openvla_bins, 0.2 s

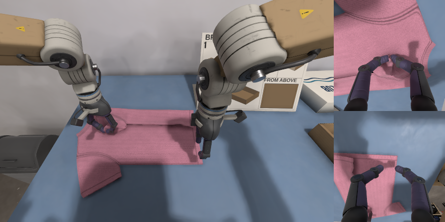R 98 104 427, 0 71 71, 1 71 -71, 26, tips 0 -22 146, 0 21 147. L -215 69 513, 0 72 69, -98 -14 15, 0, tips 0 10 143, 0 -7 142. Base. Head 0 45. Camera 1245, 0 -70 -71

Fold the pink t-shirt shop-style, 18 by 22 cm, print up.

128 128 128 128 128 128 53 128 128 128 128 128 128 128 129 128 128 128 128 0 128 128 128 128 128 128 128 128 128 128 128
